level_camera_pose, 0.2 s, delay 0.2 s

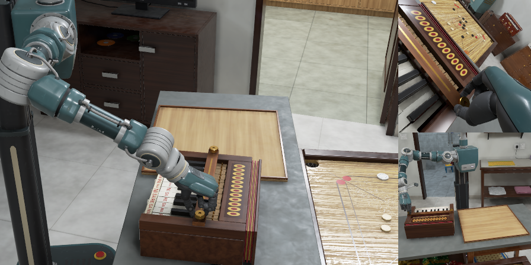R 22 813 1068, 1 100 -1, 98 -1 22, 7, tips 18 31 124, 16 61 125, 6 45 69, -10 42 62, -22 41 56. Base. Camera 960, 1 49 87, 100 -2 0
R505703517501600499598499522007t500500500i500500500m500500500r500500500l500500500 B500500500

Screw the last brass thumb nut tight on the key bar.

R505703517501600499598499521014t495495499i502507500m500500499 B500500499
